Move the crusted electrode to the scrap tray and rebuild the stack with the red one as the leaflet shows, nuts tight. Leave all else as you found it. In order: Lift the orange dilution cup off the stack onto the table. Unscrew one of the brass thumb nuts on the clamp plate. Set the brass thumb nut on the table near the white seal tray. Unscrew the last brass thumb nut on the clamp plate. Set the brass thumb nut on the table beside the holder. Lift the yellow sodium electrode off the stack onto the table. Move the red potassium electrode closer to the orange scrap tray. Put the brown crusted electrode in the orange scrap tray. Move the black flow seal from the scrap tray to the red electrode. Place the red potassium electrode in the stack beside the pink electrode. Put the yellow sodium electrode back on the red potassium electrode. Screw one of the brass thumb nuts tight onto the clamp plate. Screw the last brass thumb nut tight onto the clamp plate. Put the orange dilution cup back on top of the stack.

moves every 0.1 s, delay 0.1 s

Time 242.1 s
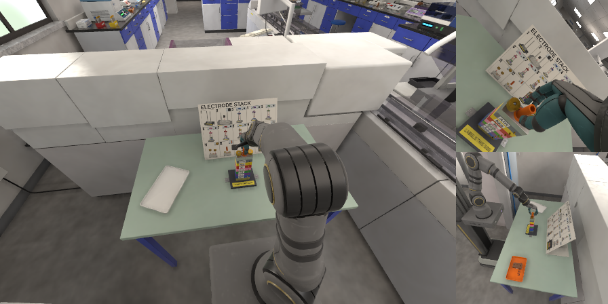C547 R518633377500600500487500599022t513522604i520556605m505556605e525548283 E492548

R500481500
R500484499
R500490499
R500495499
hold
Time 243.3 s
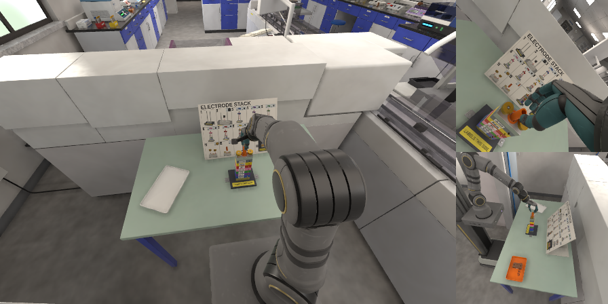C547 R518627377500600500487500599016t513525604i520552605m505553605e527547280 E492548

Rt500503500i500494500m500496500
Rt500503500i500494499m500495500
Rt500504500i500494499m500495500
Ri500496500m500495500
Rt500504500m500495500
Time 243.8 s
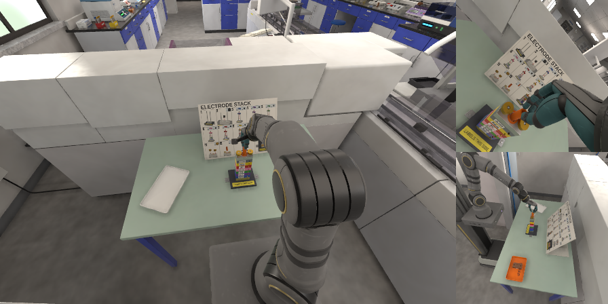C547 R518627377500600500487500599004t513529604i520544605m505547605e527547280 E492548

Rt500504500
R501502501499499500500t500504500
R501503501t500504500
R501505501t500501499i500498499m500499499
R501505501t500505498i499496498m500496498
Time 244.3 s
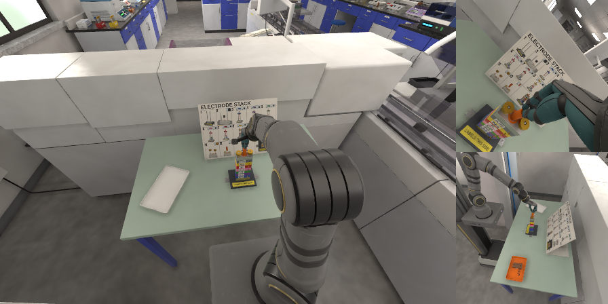C547 R518628377500600499486501599000t513534605i520543606m506542605e526547281 E492548

R501505501t500503499i499497499m500497499
R501506500
R501507500i500499500
R501509500
Rt501506498i500499499
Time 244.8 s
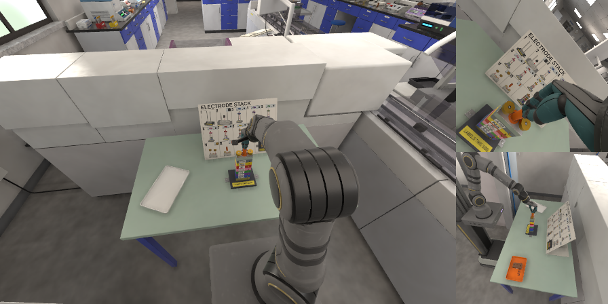C547 R518629378500600500486500599000t512533605i519540605m506540604e526547282 E492548

Rt501507497m499498499
R501500500i499498499
hold
hold
R501501501500500500500i500498499
